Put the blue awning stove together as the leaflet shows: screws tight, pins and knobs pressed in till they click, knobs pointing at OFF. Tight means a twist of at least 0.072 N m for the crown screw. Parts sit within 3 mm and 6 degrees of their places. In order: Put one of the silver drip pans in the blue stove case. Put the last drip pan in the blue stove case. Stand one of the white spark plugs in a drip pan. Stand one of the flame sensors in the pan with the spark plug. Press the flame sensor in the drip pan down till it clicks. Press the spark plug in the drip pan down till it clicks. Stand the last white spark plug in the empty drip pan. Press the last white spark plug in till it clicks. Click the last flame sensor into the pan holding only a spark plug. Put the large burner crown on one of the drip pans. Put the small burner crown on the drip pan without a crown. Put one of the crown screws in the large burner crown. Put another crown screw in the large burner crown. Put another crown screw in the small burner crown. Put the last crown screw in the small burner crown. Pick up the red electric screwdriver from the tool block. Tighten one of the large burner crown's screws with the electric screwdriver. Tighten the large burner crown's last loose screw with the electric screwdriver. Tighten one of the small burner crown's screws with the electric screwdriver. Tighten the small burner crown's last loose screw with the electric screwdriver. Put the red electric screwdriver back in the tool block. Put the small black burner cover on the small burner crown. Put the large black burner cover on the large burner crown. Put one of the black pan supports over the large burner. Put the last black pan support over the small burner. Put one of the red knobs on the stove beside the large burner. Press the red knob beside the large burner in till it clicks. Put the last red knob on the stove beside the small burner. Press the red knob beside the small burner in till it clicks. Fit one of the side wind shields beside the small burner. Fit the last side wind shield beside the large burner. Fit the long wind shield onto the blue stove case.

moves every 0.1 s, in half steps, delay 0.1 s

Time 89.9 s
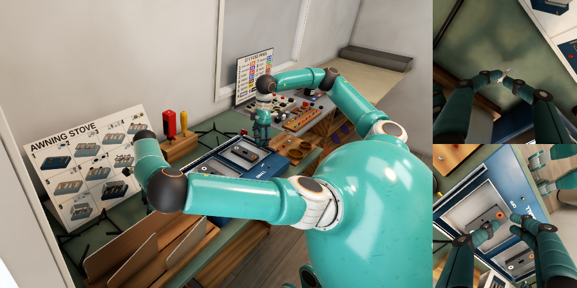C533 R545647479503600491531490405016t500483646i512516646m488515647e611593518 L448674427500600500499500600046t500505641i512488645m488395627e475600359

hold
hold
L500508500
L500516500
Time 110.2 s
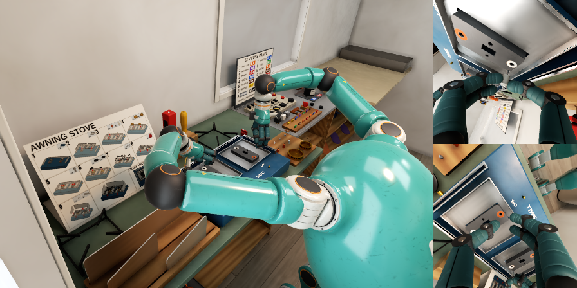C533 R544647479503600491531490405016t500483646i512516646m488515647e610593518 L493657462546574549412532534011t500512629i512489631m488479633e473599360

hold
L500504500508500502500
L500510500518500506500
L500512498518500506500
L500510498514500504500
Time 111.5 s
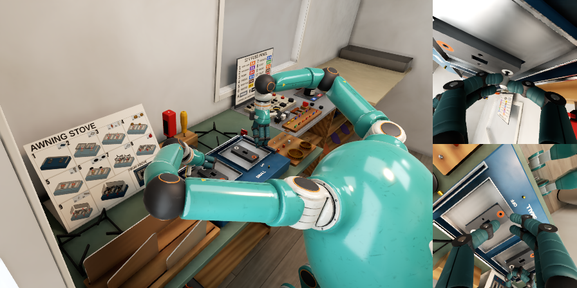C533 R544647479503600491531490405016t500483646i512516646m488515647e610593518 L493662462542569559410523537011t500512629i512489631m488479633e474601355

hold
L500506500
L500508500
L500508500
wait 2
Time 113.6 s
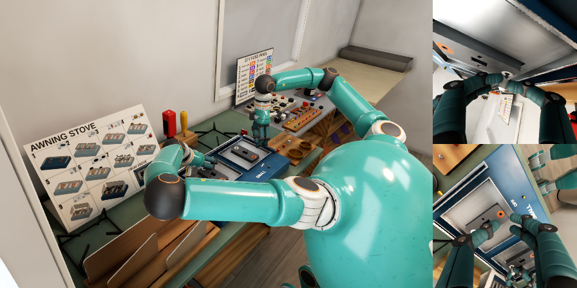C533 R544647479503600491531490405016t500483646i512516646m488515647e610593518 L493662462542569559410523537016t500512629i512489631m488469637e474601355

Lm500487501
hold
hold
L500502500t500503501i500501500m500511495
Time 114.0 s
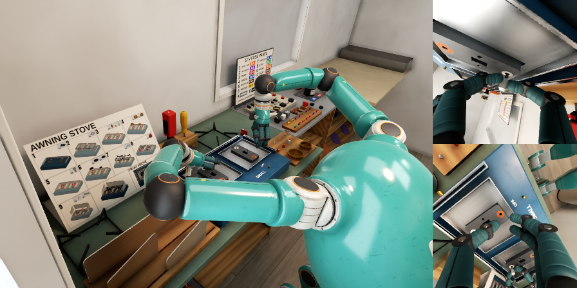C533 R544647479503600491531490405016t500483646i512516646m488515647e610593518 L493662462542569559410523537023t500512629i512489631m488455639e474601355

Lt500504500m500520492
Lt500505500m500519493
Lt500505500m500513496
Lt500504500i500499500m500509499
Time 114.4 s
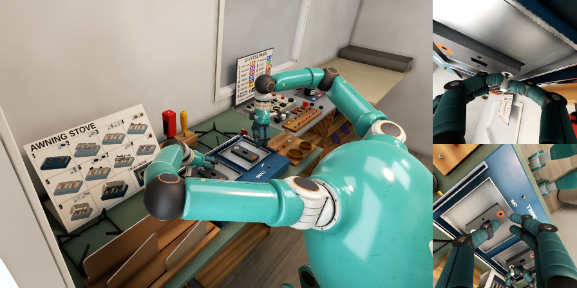C533 R544647479503600491531490405016t500483646i512516646m488515647e610593518 L493663462542569559410523537018t500516629i512490631m488470632e474602356

Lt500503500m500513499
Lm500512500
Lt500498499i500501499m500501499
Lt500493498i500504498m500500498
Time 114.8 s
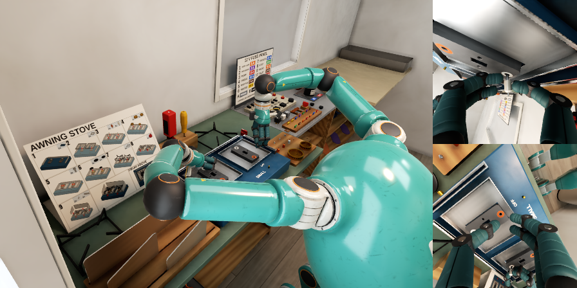C533 R544647479503600491531490405016t500483646i512516646m488515647e610593518 L493663462542569559410523537016t500520629i512489631m488483631e474602356

Lt500495500i500499500m500504500
Lt500496501i500499501m500504501
Lt500497501i500498501m500505502
Lm500499503
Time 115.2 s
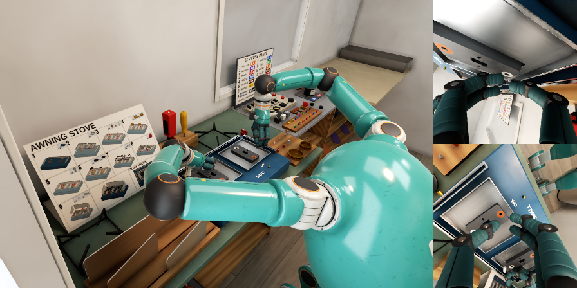C533 R544647479503600491531490405016t500483646i512516646m488515647e610593518 L493663462542569559410523537009t500515629i512490630m488486630e474602356

Lm500490504
Lm500490504
Lm500490504
Lm500489503
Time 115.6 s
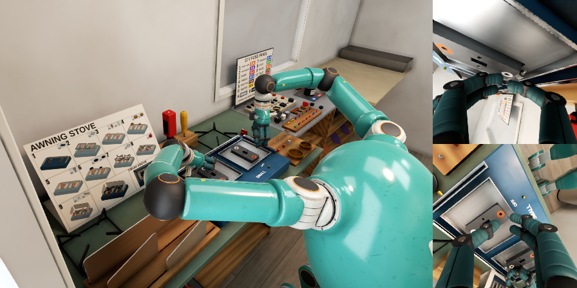C533 R544647479503600491531490405016t500483646i512516646m488515647e610593518 L493663462542569559410523537010t500512629i512489631m488480635e474602356

Lm500489503
Lm500489502
Lm500492502
Lm500494502
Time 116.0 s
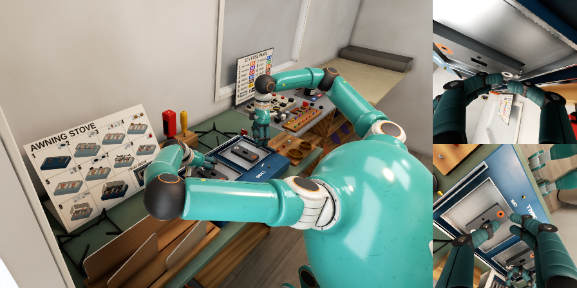C533 R544647479503600491531490405016t500483646i512516646m488515647e610593518 L493663462542569559410523537016t500512629i512489631m488468638e474602356

Lm500495502
Lm500496502
Lm500496502
Lm500496502
L498486502m500496502
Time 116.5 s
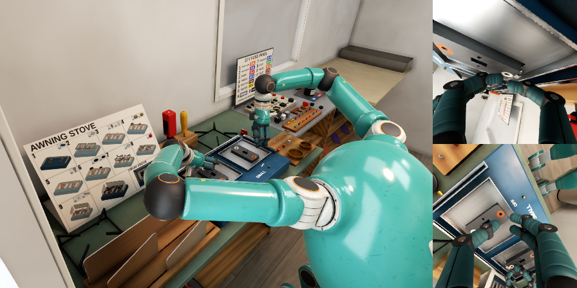C533 R544647479503600491531490405016t500483646i512516646m488515647e610593518 L493663462542569559410523537020t500512629i512489631m488460641e474602356

L498464506m500496501
L498462510490500506500m500496501
L498478512478498514500m500496501
L498490516470498520500
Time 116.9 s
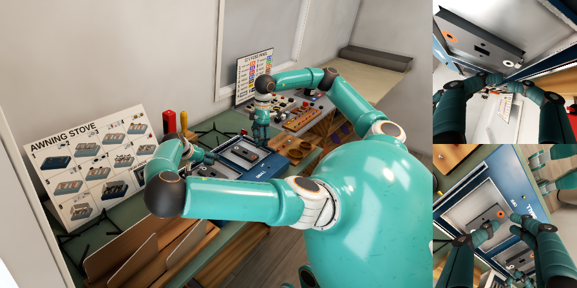C533 R544647479503600491531490405016t500483646i512516646m488515647e610593518 L492657463541571557410523536022t500512629i512489631m488456643e474600357

L494494518468496520500m500497501
L494494520468494520500m500497501
L494494520468496522500m500497501
L494496520468496522500m500497501
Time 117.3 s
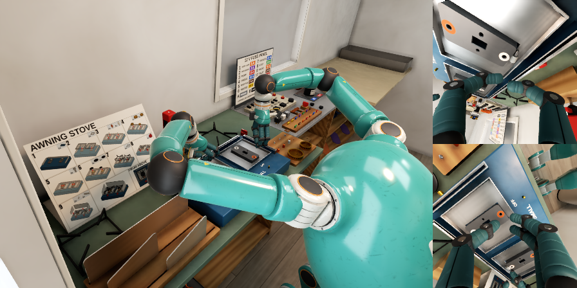C533 R544647479503600491531490405016t500483646i512516646m488515647e610593518 L491656467528588539406517529024t500512629i512489631m488452644e474594369

L494496520470496520500m500497501e516468576
L496496522470496520500m500497501
L496496522468496520500m500496501
L496498518472496518500m500496501
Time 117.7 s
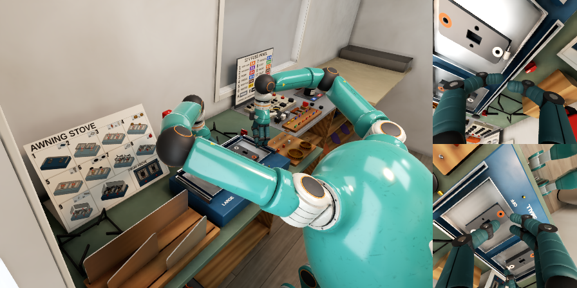C533 R544647479503600491531491405016t500483646i512516646m488515647e610593518 L489655471512598518403508524026t500512629i512489631m488448646e477588385

L496498514476498516500m500496501
L496498510484498512500
hold
hold
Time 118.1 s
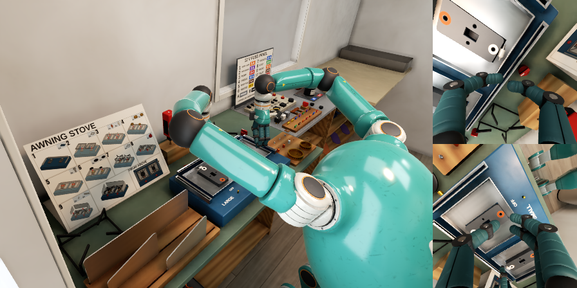C533 R544647479503600491531490405016t500483646i512516646m488515647e610593518 L488654473500600500402500521029t500512629i512489631m488443647e482585399

hold
Lt500503503i500496504m500498500
Lt500518515i500480514m500494501
Lt500540519i500457518m500488500
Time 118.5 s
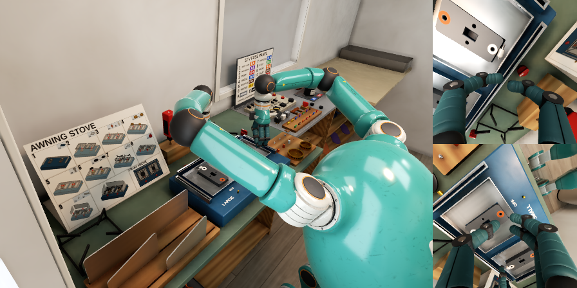C533 R544647479503600491531490405016t500483646i512516646m488515647e610593518 L488654474500600500402500520030t500513630i512489631m488442647e482585399

Lt500554513i500449513m500487500
Lt500545503i500456503
Lm500495499
Lt500512497i500488497m500498500
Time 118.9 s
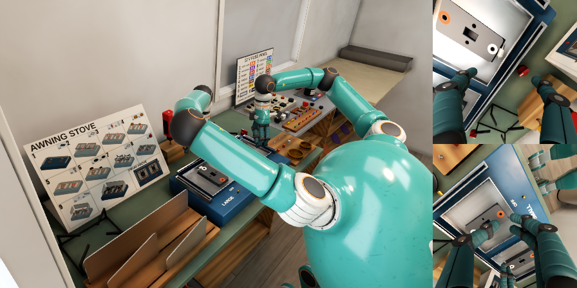C533 R544647479503600491531490405016t500483646i512516646m488515647e610593518 L488654474500600500402500520113t500564649i512438650m488428647e482585399

hold
Lt500504498i500498498m500497499
Lt500511494i500502500m500488494
Lt500515491i500513504m500488494
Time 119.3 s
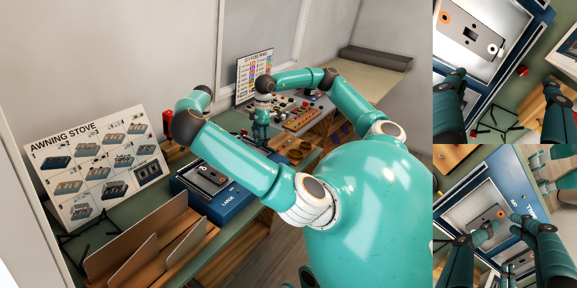C533 R544647479503600491531490405016t500483646i512516646m488515647e610593518 L488654474500600500402500520126t500575646i512427647m488426647e482585399

Lt500514491i500513504m500488494
Lt500510494i500513504m500488493
Lt500505496i500513502m500488492
Lt500503497i500513502m500489492
